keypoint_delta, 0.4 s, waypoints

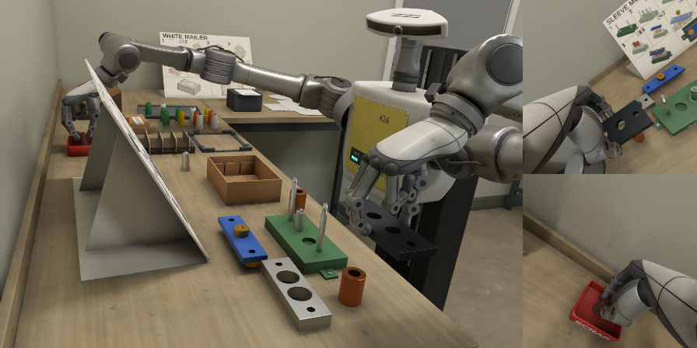R -445 340 1121, 0 100 0, -95 0 -32, 11, tips 16 34 135, 27 63 136, 7 60 135, -11 47 60. L 182 249 530, -2 100 -1, 93 2 36, 49, tips 13 -17 134, 26 -82 135, 7 -82 135, -11 -47 60. Base. Camera 388, 3 35 94, 100 -8 0

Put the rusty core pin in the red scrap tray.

R499474500509500503493500497t499495499i500506499m500507500r500500502 L500498500486499495514500506t502453484i498523494m499524491r500500500 B500500500
